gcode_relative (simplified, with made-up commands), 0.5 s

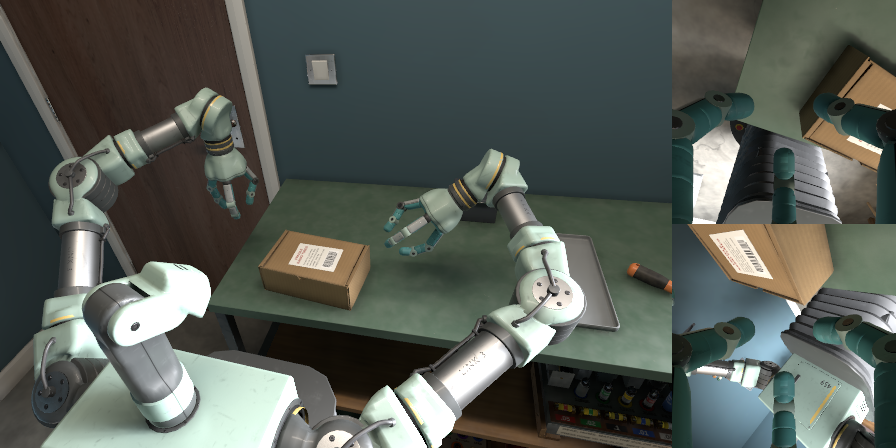R 507 -198 995, -26 76 -59, -81 -51 -30, 49, tips 0 -33 147, 28 16 146, -28 16 147. L 538 192 1014, 0 0 -100, 82 -57 0, 50, tips 0 33 147, 29 -17 146, -29 -16 147. Base. Camera -180 -327 1580, 74 28 -61, 29 -95 -9

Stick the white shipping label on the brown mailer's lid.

M2
